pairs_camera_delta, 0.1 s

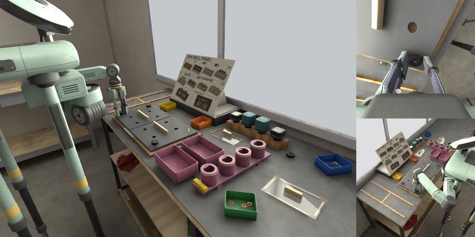R -338 -40 1260, 7 91 42, -62 37 -70, 37. Base. Camera 514, -7 -91 -42

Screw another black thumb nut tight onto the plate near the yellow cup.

position x=+0 y=+0 z=+0 rotation rx=+0.0 ry=-0.1 rz=+0.0 grip=-17
